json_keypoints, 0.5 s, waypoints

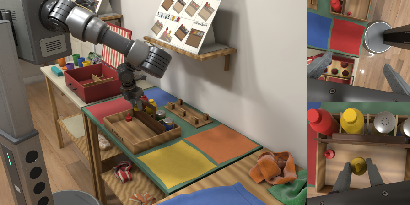R 359 -323 143, 31 0 -95, 0 -100 0, 32. L 371 16 475, -5 -17 -98, -95 30 0, 110. Base. Camera -640 -1296 842, 68 59 -44, 64 -77 -3
{"right": {"points": [321.7, -323.4, 257.2, 359.4, -297.3, 143.3, 359.1, -349.2, 143.2]}, "left": {"points": [377.9, 36.1, 592.8, 309.5, 35.8, 474.7, 433.4, -3.4, 474.5]}, "base": [0.0, 0.0, 0.000]}

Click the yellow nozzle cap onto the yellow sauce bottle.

{"right": {"points": [349.4, -323.6, 297.5, 386.6, -302.5, 183.4, 386.6, -344.9, 183.4]}, "left": {"points": [377.2, 36.1, 593.1, 309.1, 36.9, 474.8, 432.6, -3.8, 474.9]}, "base": [0.5, 0.0, 0.000]}
